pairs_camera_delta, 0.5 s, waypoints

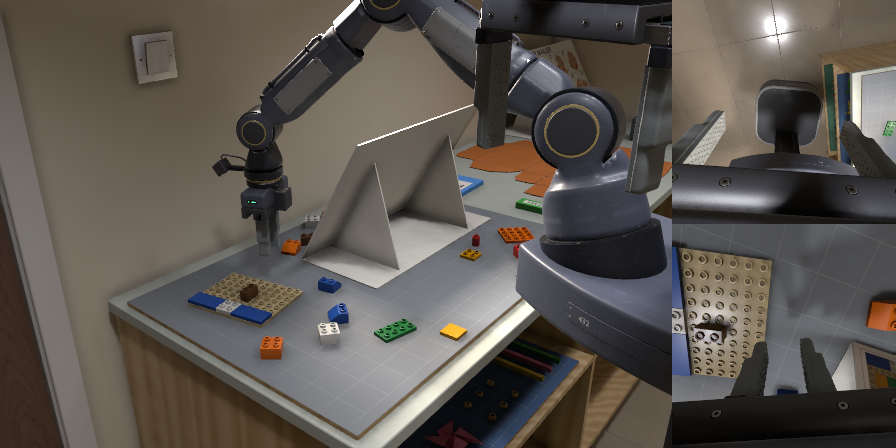R -123 39 1179, 3 92 39, 30 -38 87, 30. L 147 -50 418, 3 92 39, -56 -31 77, 110. Base. Camera 577, -3 -92 -39

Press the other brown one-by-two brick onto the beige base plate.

R: position x=+61 y=-46 z=+145 rotation rx=-0.5 ry=-21.7 rz=-9.1 | L: position x=+0 y=+0 z=+0 rotation rx=-0.1 ry=+0.0 rz=+0.1 | base forward=+0 left=+0 turn_left=+0.0
